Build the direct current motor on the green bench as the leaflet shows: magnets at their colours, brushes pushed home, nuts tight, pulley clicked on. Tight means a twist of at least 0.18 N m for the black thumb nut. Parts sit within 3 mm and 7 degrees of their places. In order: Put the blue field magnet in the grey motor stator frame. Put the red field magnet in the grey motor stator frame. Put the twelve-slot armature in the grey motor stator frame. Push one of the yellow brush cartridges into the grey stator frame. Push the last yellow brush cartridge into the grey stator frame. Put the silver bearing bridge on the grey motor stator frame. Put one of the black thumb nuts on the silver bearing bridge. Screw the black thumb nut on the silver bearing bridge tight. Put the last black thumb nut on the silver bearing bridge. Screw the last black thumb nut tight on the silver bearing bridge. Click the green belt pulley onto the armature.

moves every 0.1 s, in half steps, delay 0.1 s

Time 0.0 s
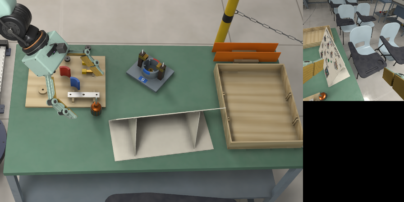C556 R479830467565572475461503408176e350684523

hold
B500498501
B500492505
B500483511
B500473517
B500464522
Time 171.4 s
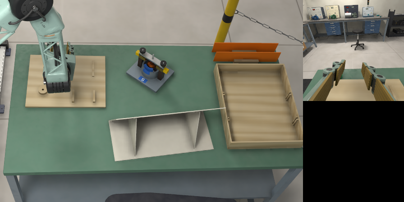C556 R437904578491548587599515502056e434747496

R398538517487490477500
R429540519489492484500
R462536519492494493500
R487526513496496499500
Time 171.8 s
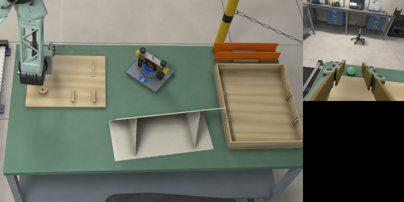C556 R419911582496555583600500506056e424746511

hold
R500500500
hold
hold
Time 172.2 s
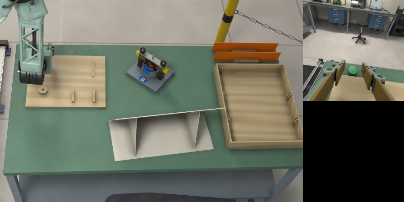C556 R419914583494556583600500507056e424748514

hold
R499514508
R499528515
R498546525
R498550527
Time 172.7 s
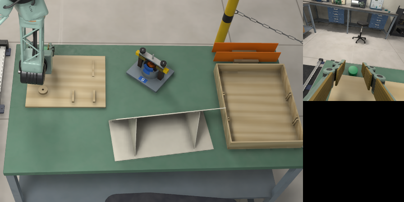C556 R419915584494556583600500507056e425751515

R498550527
R499542523
R497532516
R498524512
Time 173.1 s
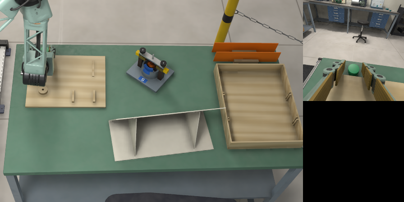C556 R418925589494556583600500508056e427761522

R500512506
hold
hold
R500500500500500500472
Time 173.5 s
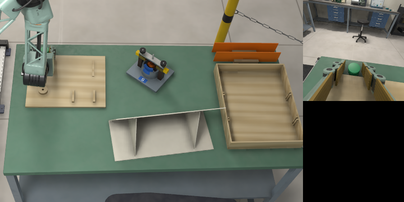C556 R418929591494556583600500507056e427764525

R500500500
hold
hold
hold
hold
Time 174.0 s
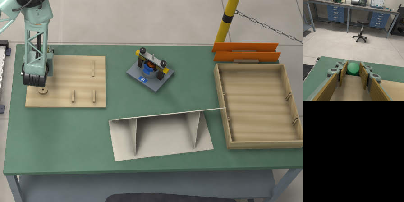C556 R418929591494556583600500507039e427764525

R500496500
R500480500
R500460500
R500450500
R500456500
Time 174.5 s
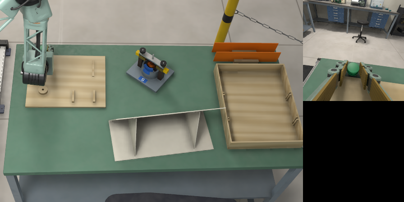C556 R418927591494556583600500507039e426760523

R500474500
R500490500
hold
hold
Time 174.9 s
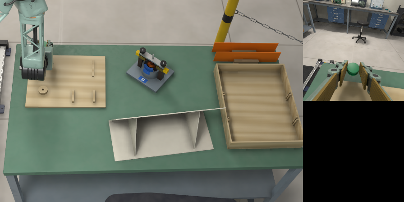C556 R418919591494556582600500507039e422753521

R518486497502502501500
R540472494502506501500
R570460487502508501500
R594458484502510501500
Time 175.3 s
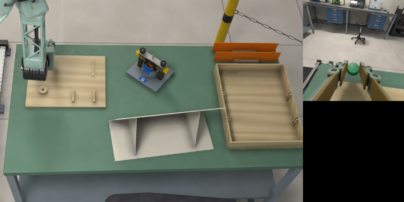C556 R422916591495555583600500505039e423752519

R609460483504512501500
R611462482504514501500
R611464482502514501500
R613464482500514500500
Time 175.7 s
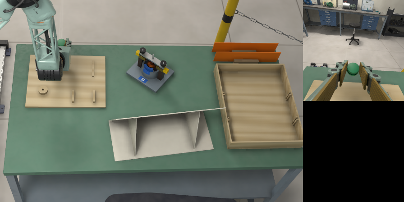C556 R442908587500554584600502498039e427746506

R613464482500514500500
R613468482499514502500
R614468481500514500500
R614470481498514499500
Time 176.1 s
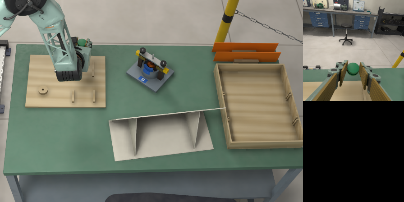C556 R465901583506554584599504491039e431743496

R613470482498514499500
R615470483498516499500
R617472484499516497500
R616472481499514497500
